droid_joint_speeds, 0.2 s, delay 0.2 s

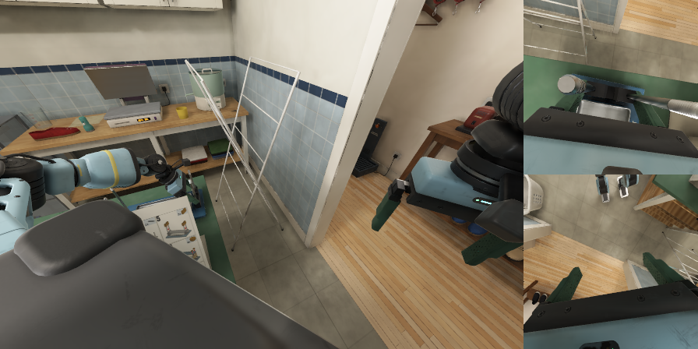R joints 102 29 -62 116 -76 115 -90, 347 -116 1193, 0 0 -100, 0 100 0, 110. L joints 81 80 -99 80 -59 44 -61, 443 536 889, 36 -34 -87, -68 -74 1, 82. Torso joints 505. Base. Head 27 40. Camera 107 39 1440, 68 35 -64, 45 -89 0

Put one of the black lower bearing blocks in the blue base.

[0.00, 0.00, 0.00, 0.00, 0.00, 0.00, -0.01, 0.00, 0.00, 0.00, 0.00, 0.00, 0.00, 0.00, 0.00, 0.15, 0.000, 0.000, 0.000, 0.00, 0.00, 0.00]
